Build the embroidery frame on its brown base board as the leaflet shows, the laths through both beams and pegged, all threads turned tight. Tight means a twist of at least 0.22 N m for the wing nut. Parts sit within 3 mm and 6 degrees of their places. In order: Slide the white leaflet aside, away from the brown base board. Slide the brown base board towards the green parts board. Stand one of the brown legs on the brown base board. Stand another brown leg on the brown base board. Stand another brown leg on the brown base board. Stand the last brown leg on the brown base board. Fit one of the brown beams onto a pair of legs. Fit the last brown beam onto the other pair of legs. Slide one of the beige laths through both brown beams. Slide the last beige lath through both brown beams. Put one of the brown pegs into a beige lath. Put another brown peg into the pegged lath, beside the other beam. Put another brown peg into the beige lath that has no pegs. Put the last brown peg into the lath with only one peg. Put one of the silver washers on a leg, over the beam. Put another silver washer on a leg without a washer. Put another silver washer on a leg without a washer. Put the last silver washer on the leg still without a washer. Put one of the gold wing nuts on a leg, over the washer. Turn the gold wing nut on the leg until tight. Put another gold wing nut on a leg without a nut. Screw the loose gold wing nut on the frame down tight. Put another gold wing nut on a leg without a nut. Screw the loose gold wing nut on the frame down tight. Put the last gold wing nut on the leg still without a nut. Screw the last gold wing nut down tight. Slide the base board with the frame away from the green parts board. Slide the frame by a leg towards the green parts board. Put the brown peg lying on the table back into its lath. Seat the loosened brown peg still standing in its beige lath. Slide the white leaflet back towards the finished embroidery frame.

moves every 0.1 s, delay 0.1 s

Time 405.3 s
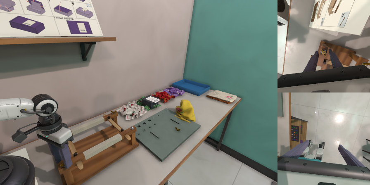C524 R590551259500600500566500425128e599497185 L426618341500600500407500536044e382531283 E549524

L500500500500454500500
L500500500500448500500e500499500
L500500500500446500500
L500500501500446500500e501500502
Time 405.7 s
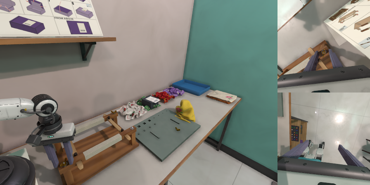C524 R590552259500600500566500425128e599497185 L426618341500600500406500467044e382531283 E549524

L500500500500446500500
L500500500500445500500e500499500
L500500500500445500500
L500500500500446500500e501499501
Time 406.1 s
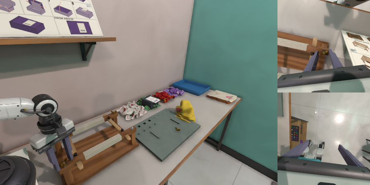C524 R590552259500600500566500425128e599497185 L426618341500600500462500408044e382530283 E549524

L500500500500446500500
L500500500500449500500e501500501
L500500500500456500500
L500500500500467500500
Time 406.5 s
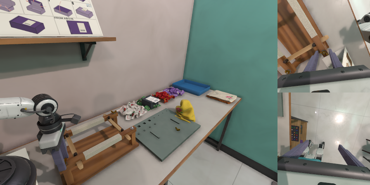C524 R590551259500600500566500425128e599497185 L426618341500600499539499408044e383529284 E549524

L500500500500484500500
L500500500500496500500
hold
L500500500500500500460
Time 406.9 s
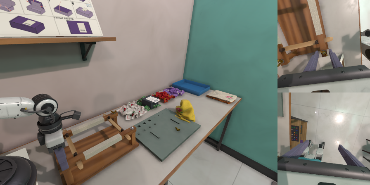C524 R590551259500600500566500425128e599497185 L426618341500600499559499419044e383528284 E549524

L500500500500500500460
L500500500500500500460
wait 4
L500500500500500500468
hold
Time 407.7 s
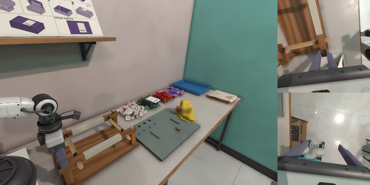C524 R590551259500600500566500425128e599497185 L426618341500600499559499419013e383528284 E549524

hold
L500501500500509500500e499503499
L500501500500530500500
L500501500500548500500e499503500
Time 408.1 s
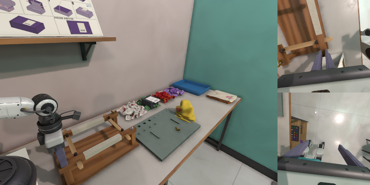C524 R590551259500600500566500425128e599497185 L426618341500600499554499416013e383529284 E549524

L500501500500554500500
L500501500500550500500e499502499
L500501501500538500500
L500501501500529500500
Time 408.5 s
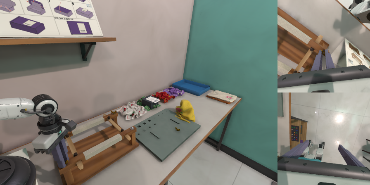C524 R590552259500600500566500425128e599497186 L426618341500600500483500402013e383530283 E549524

L500501501500526500500
L500501501500523500500e500503501
L501501501500517500500
L501501501500511500500
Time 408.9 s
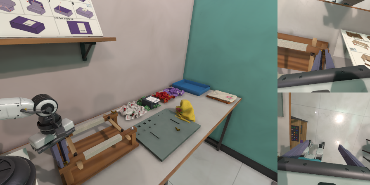C524 R590552259500600500566500425128e599497186 L426618341500600499446500416013e382530283 E549524

L501501501500510500500
L501501501501510500500
L501501501501509500500
L501501501500509500500
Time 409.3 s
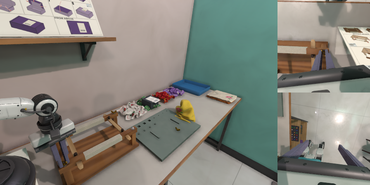C524 R590551259500600500566500425128e599497186 L426618341500600500435500424013e382530283 E549524

L501501501500510500500
L501501501500510500500
L501501501500510500500
L501501501500510500500
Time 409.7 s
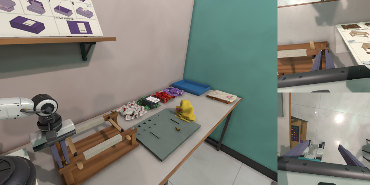C524 R590551259500600500566500425128e599497186 L426618341500600499425499433013e383530284 E549524

L501501501501511500500
L501501501501513500500e499503499
L501501501500519500500
L500500500500497500500
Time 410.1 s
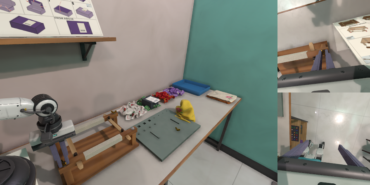C524 R590552259500600500566500425128e599497186 L426618341500600500416500446014e382530283 E549524

hold
hold
hold
hold
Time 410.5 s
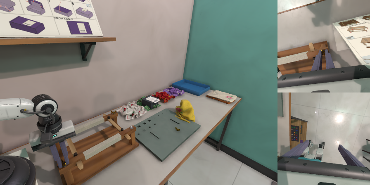C524 R590552259500600500566500425128e599497185 L426618341500600500419500442013e382530283 E549524

hold
hold
L500500500500500500531
hold
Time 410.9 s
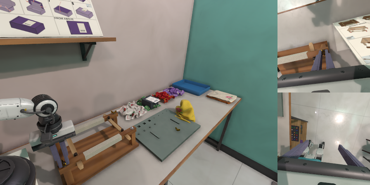C524 R590552259500600500566500425128e599497185 L426618341500600500419500442013e382530283 E549524

hold
hold
hold
hold
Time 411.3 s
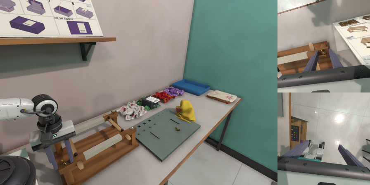C524 R590552259500600500566500425128e599497185 L426618341500600500419500442044e382530283 E549524

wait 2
L500493500
L500486500500500500486
L500480500
L500478500
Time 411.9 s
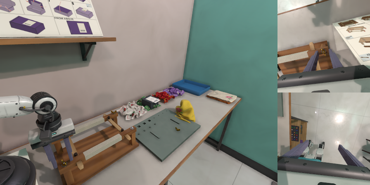C524 R590552259500600500566500425128e599497185 L426615341500600500419500442044e382529282 E549524

L500479500
L500483500
L500490500
hold
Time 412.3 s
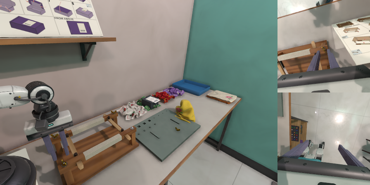C524 R590552259500600500566500425128e599497185 L426606341500600500419500442030e383527280 E549524

hold
hold
B503500500
B513500499
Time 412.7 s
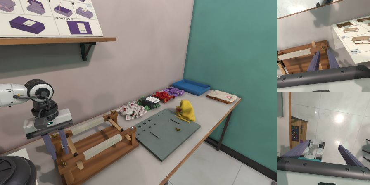C524 R590552259500600500566500425128e599497185 L426605341500600500419500442030e383527280 E549524

L500500501 B527500499
B540500498
B550500497
B557500497
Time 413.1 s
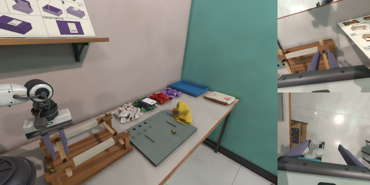C524 R590552259500600500566500425128e599497185 L426605341500600500419500442030e383527280 E549524

B560500497
B559500497
B554500497
B546500498
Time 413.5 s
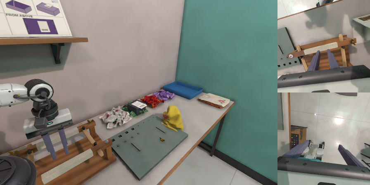C524 R590552259500600500566500425128e596497183 L426605341500600500419500442030e380527278 E549524

B535500498
B522500499
hold
hold
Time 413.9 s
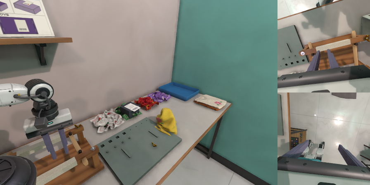C524 R590552259500600500566500425128e598497185 L425605340500600499419499442030e382527280 E549524

hold
hold
hold
hold
